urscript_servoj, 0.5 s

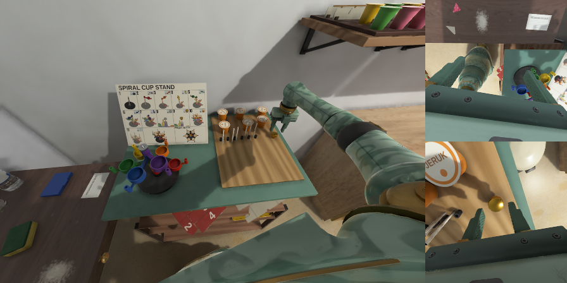R joints 54 53 -42 57 97 -106 -126, 505 -532 71, 1 0 -100, -45 -89 0, 45. L joints 112 78 -83 116 -130 141 -131, 361 387 347, 0 0 -100, 89 -45 0, 110. Torso joints 382. Base. Camera 124 -28 577, 62 -24 -75, -36 -93 0
servoj([0.9445, 0.9188, -0.7355, 0.9866, 1.6904, -1.8418, -2.1944]) # right
rq_move(151) # right
servoj([1.9600, 1.3679, -1.4535, 2.0326, -2.2704, 2.4528, -2.2800]) # left
rq_move(0) # left
set_torso([0.382])
set_base([0.000, 0.000, 0.0000])

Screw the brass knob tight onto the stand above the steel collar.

servoj([0.9384, 0.8865, -0.7400, 0.9283, 1.6575, -1.8013, -2.2008]) # right
servoj([1.9596, 1.3671, -1.4537, 2.0317, -2.2706, 2.4525, -2.2801]) # left
set_base([0.000, 0.000, 0.0003])
